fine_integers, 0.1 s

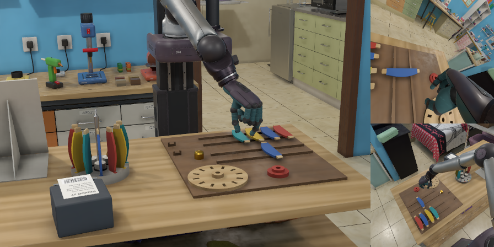R 668 45 105, -1 -10 -100, 64 77 -8, 15, tips 15 26 124, 15 68 126, 6 44 74, -10 40 66, -22 39 59. Base. Camera 1966 -395 561, -93 20 -30, 21 98 -3
66843,4512,10539,10570,29257,-1454,1453,1490,2619,12390,1520,6770,12551,643,4372,7374,-1025,4016,6601,-2151,3925,5914,0,0,0

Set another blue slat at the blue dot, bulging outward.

67487,8835,9452,5636,30778,-415,1465,1495,2628,12390,1467,6721,12522,638,4384,7397,-1034,4078,6514,-2121,3923,5913,1,3,-1
